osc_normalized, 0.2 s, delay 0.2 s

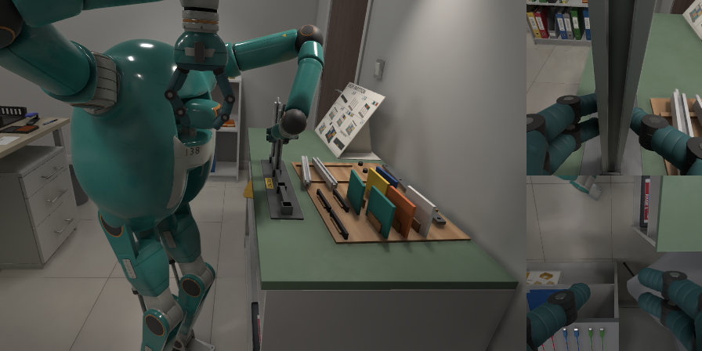R 296 -221 335, 0 -1 -100, 87 50 0, 39, tips 0 -29 146, 12 28 147, -12 28 147. L 261 319 157, -43 77 -47, 88 48 -2, 17, tips 0 18 144, 12 -16 146, -12 -16 146. Base. Camera 624 -710 482, -34 85 -40, 91 40 6

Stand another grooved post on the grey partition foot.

[0.000, 0.000, 0.000, 0.000, 0.000, 0.000, 0.37, 0.000, 0.000, 0.000, 0.000, 0.000, 0.000, 0.000, 0.000, 0.000, 0.000, 0.001, 0.008, 0.000, 0.000, 0.000, 0.67, 0.000, 0.013, 0.001, 0.000, -0.023, 0.001, 0.000, -0.023, 0.001, 0.000, 0.000, 0.000]
